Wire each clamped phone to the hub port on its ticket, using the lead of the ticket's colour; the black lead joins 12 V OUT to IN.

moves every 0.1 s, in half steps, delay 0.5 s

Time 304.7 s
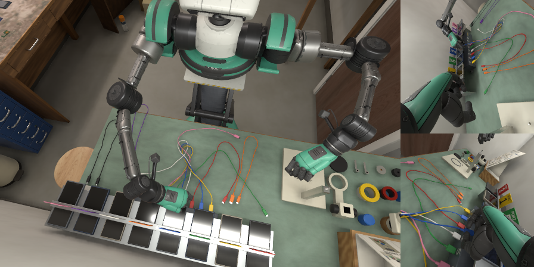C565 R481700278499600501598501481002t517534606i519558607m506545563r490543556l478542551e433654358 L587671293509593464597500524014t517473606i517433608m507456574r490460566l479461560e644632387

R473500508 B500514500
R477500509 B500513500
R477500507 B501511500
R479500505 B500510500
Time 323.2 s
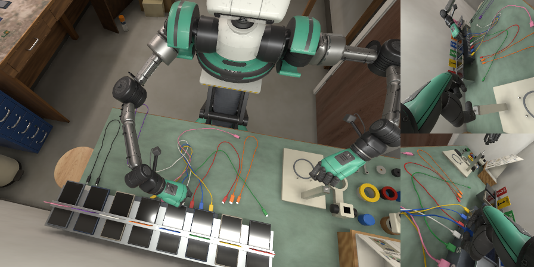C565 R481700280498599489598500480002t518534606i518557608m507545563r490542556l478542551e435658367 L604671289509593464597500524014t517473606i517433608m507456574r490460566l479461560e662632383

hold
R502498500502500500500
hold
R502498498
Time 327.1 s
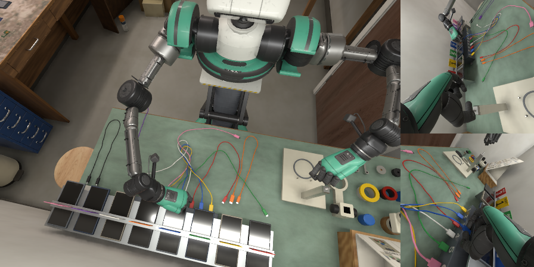C565 R481700275499599488599499485000t520536606i518557608m507545563r490543556l478542551e441657361 L604671289509593464597500524014t517473606i517433608m507456574r490460566l479461560e662632383

Rt499505498i501494497
R500498498t500499500i499500500
R502500502t500499500i499501500
R502500508498500500500t500498500i500502500
R503500514494500501500t500498500i500502499
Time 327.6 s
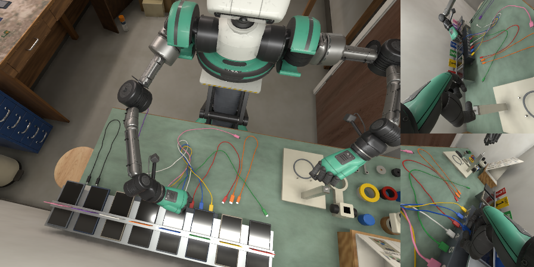C565 R481700275499599488599499485000t520536606i518557608m507545563r490543556l478542551e441657361 L604671290509593464597500524014t517473606i517433608m507456574r490460566l479461560e662632383

R507500523486502503500t500498500i500502499
R506502527478504503500e453512547
R505504523474504504500t500499499
R503504516474504504500t499501499i500502500m500499505r500499502l500499501
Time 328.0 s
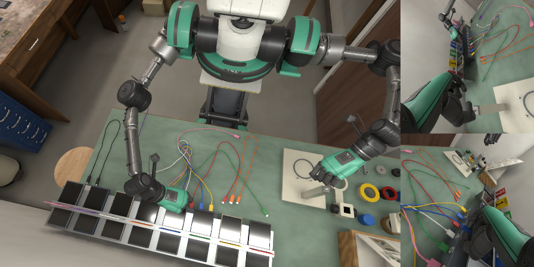C565 R482700275499599488599499485003t520534607i518559608m507545563r490543556l478542551e440657362 L604671289509593464597500524014t517473606i517433608m507456574r490460566l479461560e662632383

R502502508474504504500t498501500m500499506r500498506l501497503
R501502504476504503500m500500507r500499505l501498505
R500502502480502502500m499500506r500499503l500499503
R500500500484502502500m499500505r500500502l500500502
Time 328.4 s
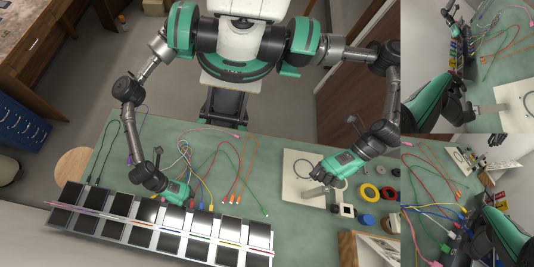C565 R483700279497597476599499483007t520531607i518561607m507545563r490543556l478542551e434659368 L604671289509593464597500524014t517473606i517433608m507456574r490460566l479461560e662632383

Rr500500502l500500502
Rm500500502r500500502
Rr500500502l500500502
Rr500500502l500500502
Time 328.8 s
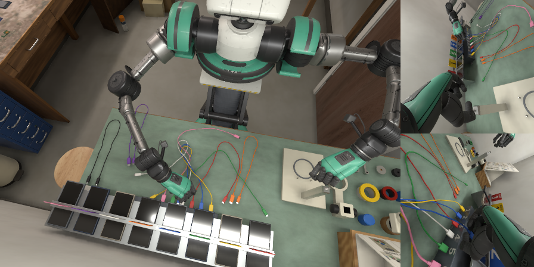C565 R483701280493591459598498481006t518532606i518562607m507544569r490541561l479539555e427661377 L604671289509593464597500524014t517473606i517433608m507456574r490460566l479461560e662633383

hold
Rr500499501
Rt500502500i500498500r500499501
Rt499504500i500495500
hold
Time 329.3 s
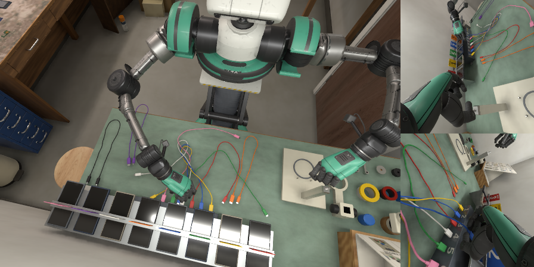C565 R483701280493589454598498480006t518532606i518563608m506544574r490541565l478539558e426662379 L604671289509593464597500524014t517473606i517433608m507456574r490460566l479461560e662633383

Rt500503500i501495500
Ri500497500
Ri500498500
Rt500498500
Rt500503497i501495497m500500499r500500499
Rt501510493i502488493m500500497r500500497l501501498
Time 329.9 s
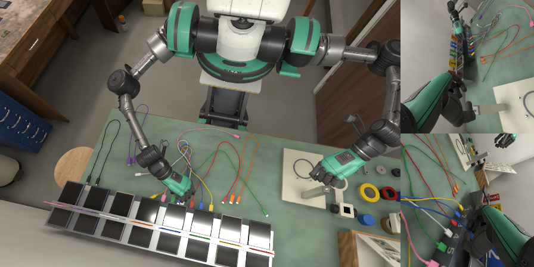C565 R483701280493589454598497480000t517536606i518559608m506544574r490540566l478539559e426662379 L604671289509593464597500524014t517473606i517433608m507456574r490460566l479461560e662633383

Rt503517489i504483489m500500497
Rt502513493i501487493m500500497r500500497l501501497
Rt501511495i499491495m500500497r500500497
R500498500498500500500t501508497i501493497m500500497l500500498
R498498498t500504499i500496499m500500497r500500497l500500498
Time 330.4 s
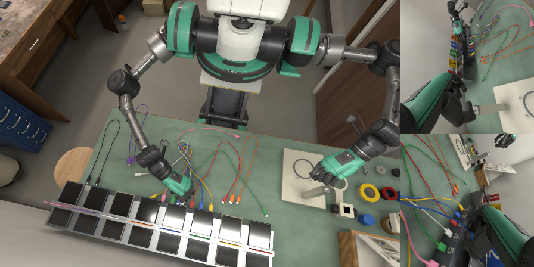C565 R483701280493589454598497480000t518536606i519556607m506544574r490540566l478539559e426662379 L604671289509593464597500524014t517473606i517433608m507456574r490460566l479461560e662633383

R497500497t500501500i499499500m500500497l500500498
R499500494m500500497r500501498l500500498
R496498493m500500499
R494498489m500500501r499502500
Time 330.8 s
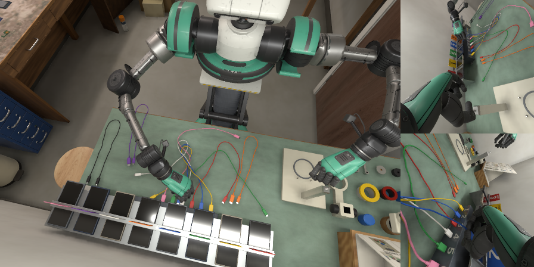C565 R483701280493589454598497480000t518539604i520552606m506544570r490540563l479540557e426662379 L604671289509593464597500524014t517473606i517433608m507456574r490460566l479461560e662633383

R493498487m500500502r499501501l500500501
R493498487m500500502
R493498487t499501500i500498500m500500502r500500502l500500502
R492498483m500500502
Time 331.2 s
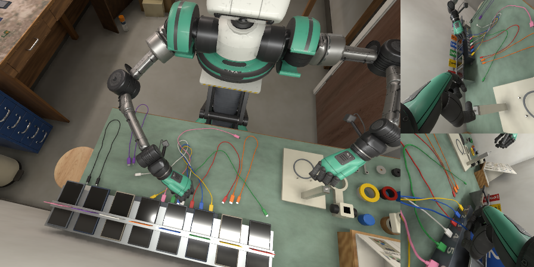C565 R483701280493588454598497480000t518537606i519553607m506544566r491540559l479540554e426662379 L604671289509593464597500524014t517473606i517433608m507456574r490460566l479461560e662633383

R489498480m500500503r500499502l501499502
R489498478r500499502
Ri500499500m500500502l501500502
R490498482r500500502
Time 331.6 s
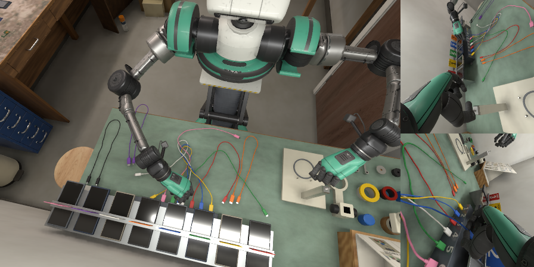C565 R482701279493588454598497480000t519537606i519554608m506544567r490541560l478540554e427662378 L604671290509593464597500524014t517473606i517433608m507456574r490460566l479461560e662633383

Rm500500501l500500501
Ri500498500
Rt499503499i500497499m500500499r500500499l500500499
Rt499504499m500500497r500500497l500501498
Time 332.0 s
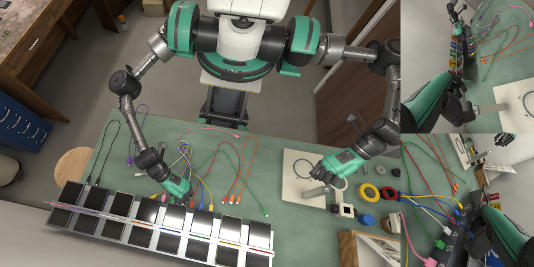C565 R482701278493589454598497481000t519537606i519553607m506544570r490541562l479539556e427662377 L605671290509593464597500524014t517473606i517433608m507456574r490460566l479461560e662633383

Ri500496499
Rt499505499i500495499m500500497r500500497l501501498
Ri500495498m500500497r500500497l501501498
R489496480m500500497l500501498
R489496476i501496499m500500497r500501497l500500498
Rm500501498l500500498
R486498474
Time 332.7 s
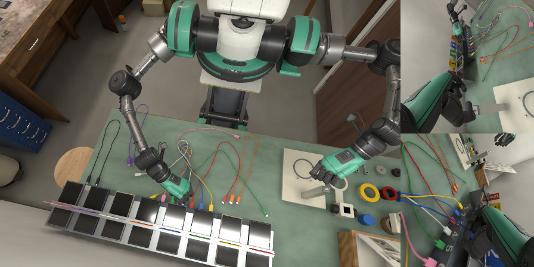C565 R482701278493588454598497481000t519537605i519553607m506544568r490541561l479540555e427662377 L605671290509593464597500524014t517473606i517433608m507456574r490460566l479461560e662633383

Rm500501499r500501499
R489498476
hold
hold
R490498484t498503499i500497499
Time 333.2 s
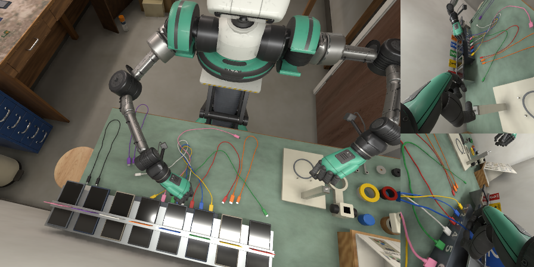C565 R482701278493589454598498481000t519537606i520553607m506544565r490541558l478541553e428662377 L605671290509593464597500524014t517473606i517433608m507456574r490460566l479461560e662633383

R492498490t498498500i499504500m500499504r500499504l501499502
R493500495t498491502i499512501m500500506l501498506
R496498499t498489502i498514501m500498508r500498508l500499504
R498490502t498488503i498514502m500499507
R501480506t499495500i497510502l500500502
R503470514i499502500r500500502
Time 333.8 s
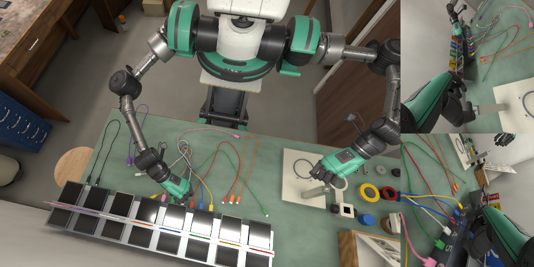C565 R482701278493588454598497481000t520537606i520553607m506545564r490542557l478541552e427662377 L605671290509593464597500524014t517473606i517433608m507456574r490460566l479461560e662633383

R503462516t500501499i500499500
R503460514i500498500l500500502
R502464510
R501472506i500499500
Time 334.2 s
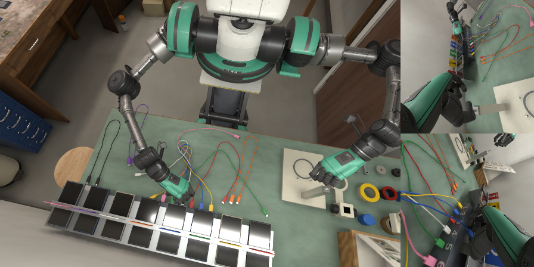C565 R481700278493588453598497480013t518527607i518567607m506543572r490540564l478540556e426662378 L604671289509593464597500524014t517473606i517433608m507456574r490460566l479461560e662633383

R500480502
R500490500
R500496500
hold
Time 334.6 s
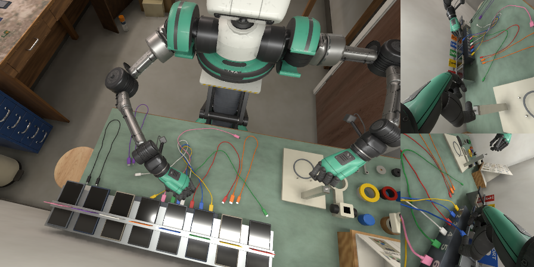C565 R482694280493588453598497480015t517526607i517569608m506543574r490540566l479539558e425660379 L604671289509593464597500524014t517473606i517433608m507456574r490460566l479461560e662633383

hold
R494498511t499494500i499506500
R489496523498500502500t498489501i498511500
R480496537497500505500t497484509i498515509e473486537
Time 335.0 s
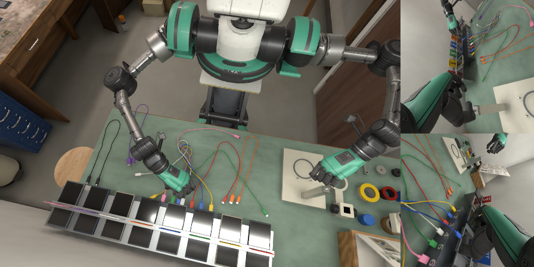C565 R482688281493588453598498480014t518526606i517568608m506543574r490540566l478539560e424658379 L604671289509593464597500524014t517473606i517433608m507456574r490460566l479461560e662633383

R470496548495500505500t498485515i498517517
R456502559492498510500t499487515i500509514
R441512564488498513500t502494509i501505507
R424526554487498517500t502498503
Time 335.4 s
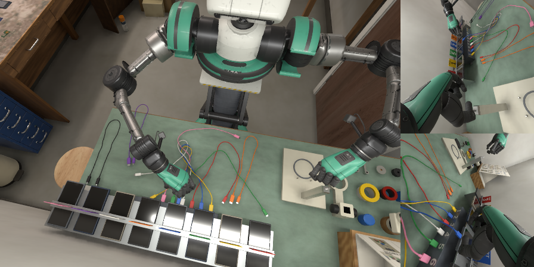C565 R481688283493588453598498480019t517523607i517571608m506543574r490540566l478539560e424658380 L604671289509593464597500524014t517473606i517433608m507456574r490460566l479461560e662633383

R413542540486498520500t501499501
R411554516486498520500t499499500
R419560493485498518500
R435560482487498515500
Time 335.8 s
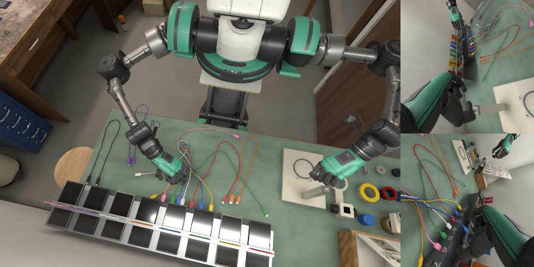C565 R473688294488585449598503481046t515505623i515589624m506543574r490540566l478539560e417655391 L604671289509593464597500524014t517473606i517433608m507456574r490460566l479461560e662633383

R448560479490498512500
R465554481493500508500
R477548487495500505500
R488538492
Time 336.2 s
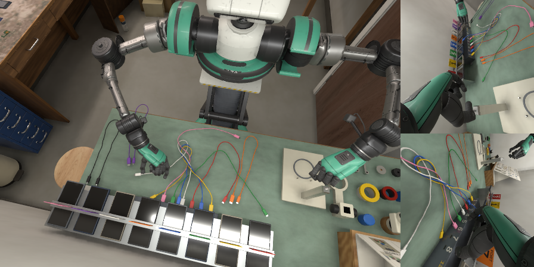C565 R455697299478576439597513481048t516504624i516590625m506543574r490540566l478539560e411650407 L604671289509593464597500524014t517473606i517433608m507456574r490460566l479461560e662633383

R495528497
R498514500
hold
hold
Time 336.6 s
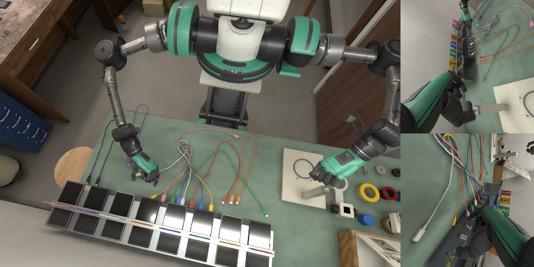C565 R445708295473571435596519481048t515504624i516590625m506543574r490540566l478539560e411653408 L604671289509593464597500524014t517473606i517433608m507456574r490460566l479461560e662633383

hold
R501508496500500502500
R499516488
R496524480
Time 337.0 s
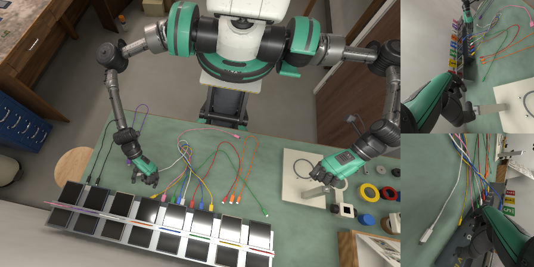C565 R443714294472569434596520481048t515504624i516590625m506543574r490540566l478539560e412656407 L604671289509593464597500524014t517473606i517433608m507456574r490460566l479461560e662633383

R494526475500502500500e511516475
R494522473e510512473
R494516473
R496516482
R498514490
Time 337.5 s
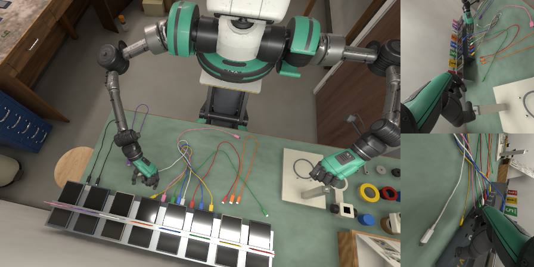C565 R443717293472569434596521481048t515504624i516590625m506543574r490540566l478539560e413657406 L604671289509593464597500524014t517473606i517433608m507456574r490460566l479461560e662633383

R500510498
R498506500i500501500
hold
hold
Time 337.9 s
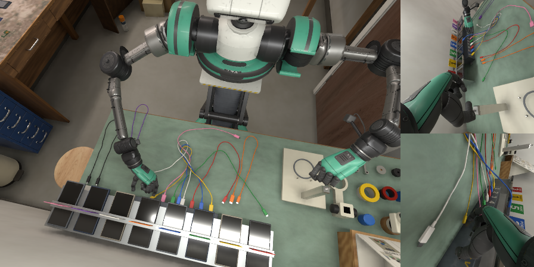C565 R442722287471569434596521480048t515504624i516590625m506543574r490540566l478539560e415660401 L604671289509593464597500524014t517473606i517433608m507456574r490460566l479461560e662632383

hold
R498502500
Ri502502501
R498500500
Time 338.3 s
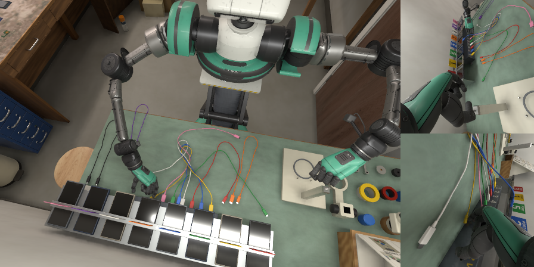C565 R442723286471569434596520480048t515504624i514589625m506543574r490540566l478539560e416662399 L604671289509593464597500524014t517473606i517433608m507456574r490460566l479461560e662632383

R499500504
R498502509
R495502515
R493502522i502500500
R492500526
R492500528
R494498528i500499499
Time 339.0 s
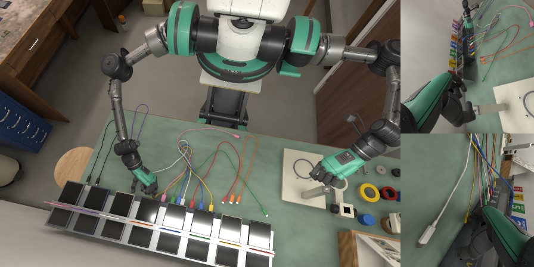C565 R441722286471569434596520480048t515504624i515590626m506543574r490540566l478539560e416661400 L604671289509593464597500524014t517473606i517433608m507456574r490460566l479461560e662632383

R494500528i499499499
R496500528i499500500
R497500525
R497500523
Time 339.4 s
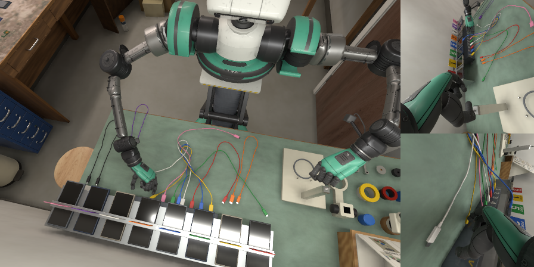C565 R440723290471569434596521480049t515504624i516591626m506543574r490540566l478539560e414660403 L604671289509593464597500524014t517473606i517433608m507456574r490460566l479461560e662632383

R498502519
R499500513
hold
hold
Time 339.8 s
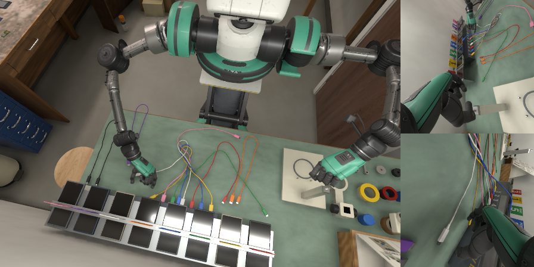C565 R439723296471569434596521480048t515504624i516590625m506543574r490540566l478539560e413657408 L604671289509593464597500524014t517473606i517433608m507456574r490460566l479461560e662632383

hold
R500496492
R504492481500498500500
R506490464
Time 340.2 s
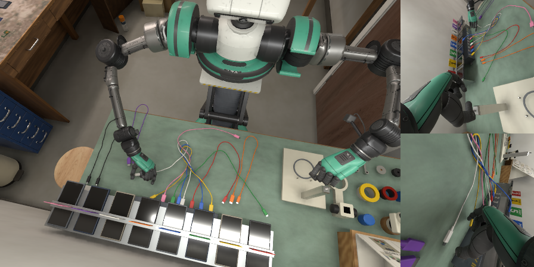C565 R438723300471569434596521480049t515504624i515591626m506543574r490540566l478539560e411655411 L604671289509593464597500524014t517473606i517433608m507456574r490460566l479461560e662632383

R510492451
R511498446
R509502449
R507508466
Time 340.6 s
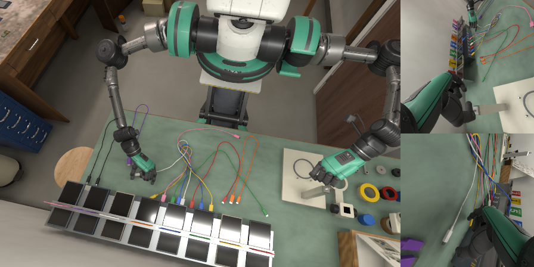C565 R438722299471569434596521480049t515504624i515591626m506543574r490540566l478539560e412655411 L604671289509593464597500524014t517473606i517433608m507456574r490460566l479461560e662632383

R502510483
R501508494
hold
R500504500
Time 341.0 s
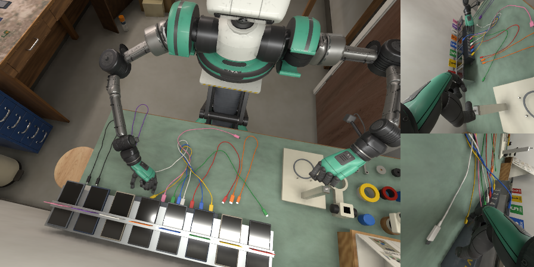C565 R441721289472569434596521481049t515504624i515591626m506543574r490540566l478539560e414660403 L604671289509593464597500524014t517473606i517433608m507456574r490460566l479461560e662632383

hold
hold
R497504507
R495504513
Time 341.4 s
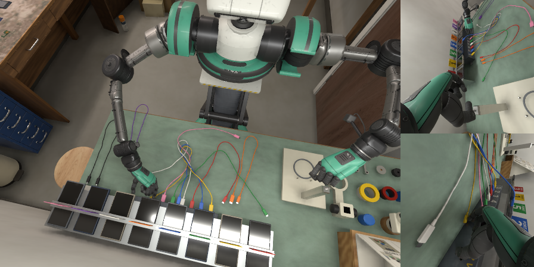C565 R441723285472569434596521481048t515504624i515590626m506543574r490540566l478539560e417663399 L604671289509593464597500524014t517473606i517433608m507456574r490460566l479461560e662632383

R495504522i501500499
R493504526
R492504528
R492502530
R493502532i502500501
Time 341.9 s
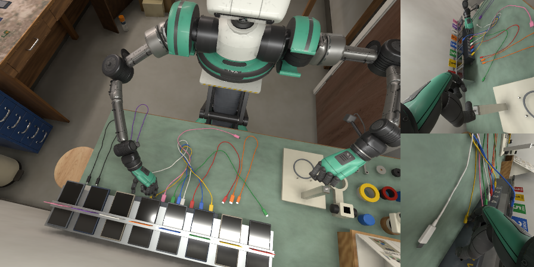C565 R441723286472569433596521481048t515504624i514590626m506543574r490540566l478539560e417663399 L604671289509593464597500524014t517473606i517433608m507456574r490460566l479461560e662632383

R493502532
R494504530
R496504528
R497504525i503499501
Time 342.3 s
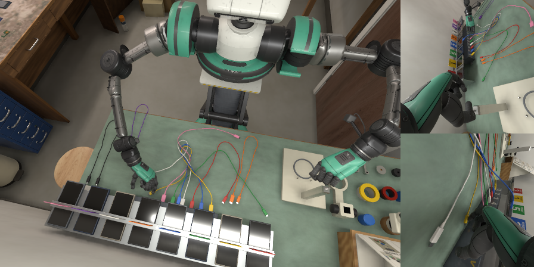C565 R440723290472569433596521481048t515504624i514590624m506543574r490540566l478539560e415661403 L604671289509593464597500524014t517473606i517433608m507456574r490460566l479461560e662632383

R498504519
R497504513
hold
hold
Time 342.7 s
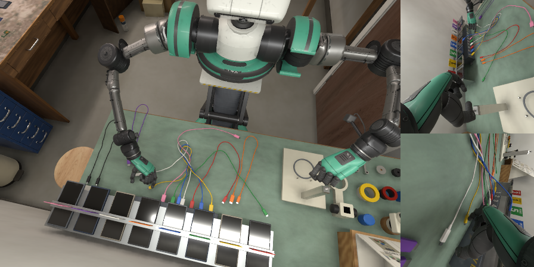C565 R439723297472569433596520481049t515504624i514591625m506543574r490540566l478539560e413658409 L604671289509593464597500524014t517473606i517433608m507456574r490460566l479461560e662632383

hold
hold
hold
hold
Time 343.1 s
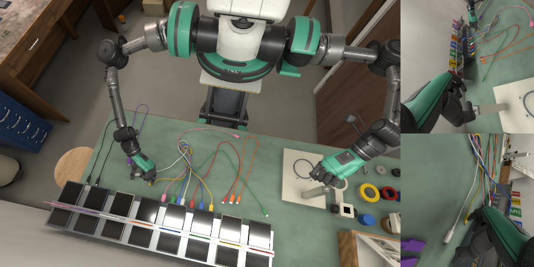C565 R438723300472569433596520481048t515504624i515590626m506543574r490540566l478539560e412656411 L604671289509593464597500524014t517473606i517433608m507456574r490460566l479461560e662632383

hold
Ri503501499
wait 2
Ri502501500
R500504502i501500500
R501494504t500504495i499500500
R501482504t500510487
R501472506504506499500t500511483
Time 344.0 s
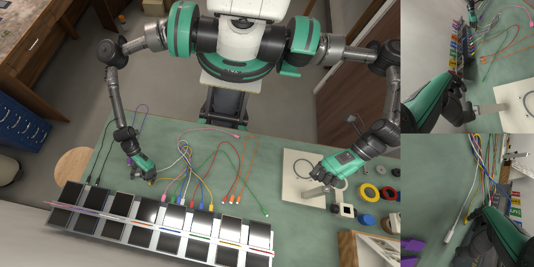C565 R438723300472569433596520481048t515504624i515590625m506543574r490540566l478539560e412656411 L604671289509593464597500524014t517473606i517433608m507456574r490460566l479461560e662632383

R505468511507514496500t501509487
R510470518512524491500t501511493
R511478524518532488500t501510498
R514488528521540483500t500505499
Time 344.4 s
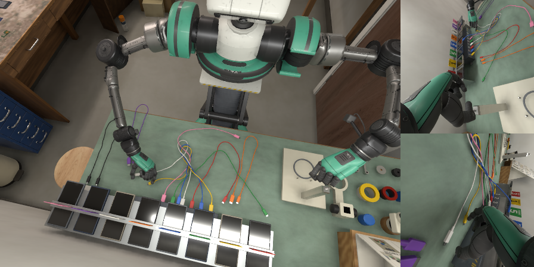C565 R438722301472569434596520481045t516507622i515590625m506543574r490540566l478539560e412655412 L604671289509593464597500524014t517473606i517433608m507456574r490460566l479461560e662632383

R516494525522546479500t500502500
R519498510521548475500t500501500i500499500
R518500490518548471500t500499499i501490500m500500499r500500499l500500499
R511502475516550470500t499495500i500498498m500501500r499500500l501500500
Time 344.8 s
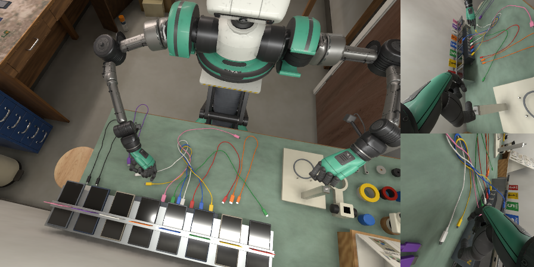C565 R440716304467575443594518470031t517521607i515590625m506543574r490540566l478539560e410652413 L604671289509593464597500524014t517473606i517433608m507456574r490460566l479461560e662632383

R505502468514550470500t500501500i500495489e511522465
R501502467512546471500t501505500i501493483m500500501
R499502467508540474500t501506500i501491486
R498506472505536476500i502491493
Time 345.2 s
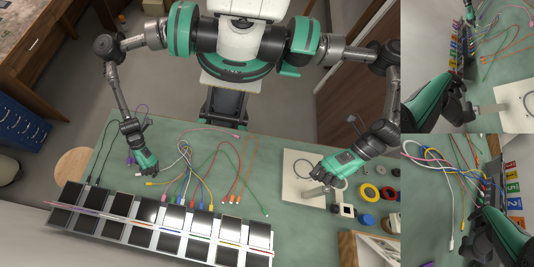C565 R443716308465588468581511443027t517525606i515589625m506543574r490540566l478539560e410651413 L604671289509593464597500524014t517473606i517433608m507456574r490460566l479461560e662632383

R498506472503532479500i501491499
R499510478502524483500t500495501i501495500
R498514482499518488500t499490500i500495500
R497518488498512492500t500500499i501495498m500500499r500500499
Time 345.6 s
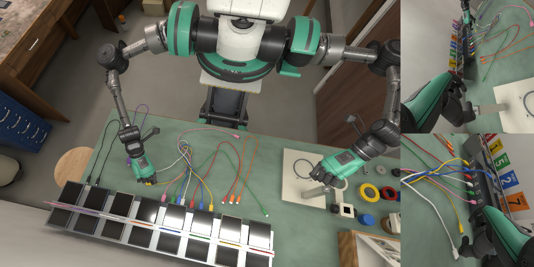C565 R444717302477597488558503418020t517526606i516578611m506544574r490540566l479539560e413656406 L604671289509593464597500524014t517473606i517433608m507456574r490460566l479461560e662632383

R501516494499506496500t501512496i502488495m500500497r500500497l500500498
R500510498t500502500i500499500m500501500r501500500l500499500
R500504500t500502501m500500501
Rt500501500i500498501m500500501r500501500l501500500
